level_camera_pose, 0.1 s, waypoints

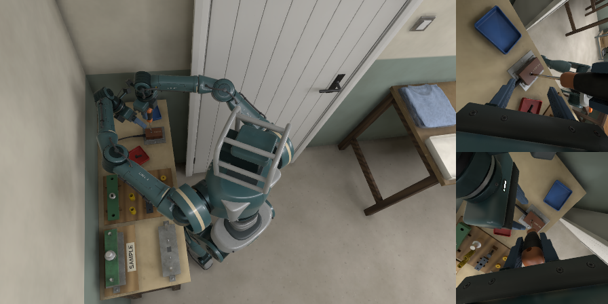R -187 1109 739, 0 100 1, 40 -1 91, 33. L -233 1199 741, 58 81 -4, 64 -49 -60, 66. Base. Camera 1307, 13 88 46, 99 -15 0
R453777435500600501540499591033 L442800435558581496564451440066 B500500500

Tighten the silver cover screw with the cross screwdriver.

R453778435500600501591499541000 B500501500
